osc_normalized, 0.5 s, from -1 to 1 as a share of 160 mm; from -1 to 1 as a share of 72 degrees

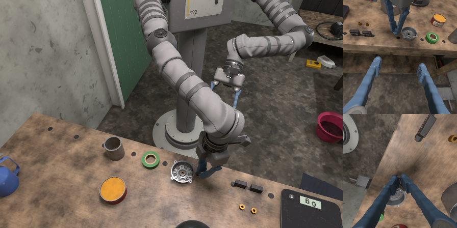R 737 -242 40, 2 -10 -99, 100 4 1, 6. L 574 -134 100, 55 -52 -65, -68 -73 0, 90. Camera 1021 -443 727, -61 19 -77, 30 95 0

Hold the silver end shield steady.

[0.027, -0.095, 0.081, 0.140, -0.033, -0.291, 0.89, 0.055, -0.079, -0.016, 0.009, 0.004, 0.026, -0.45]
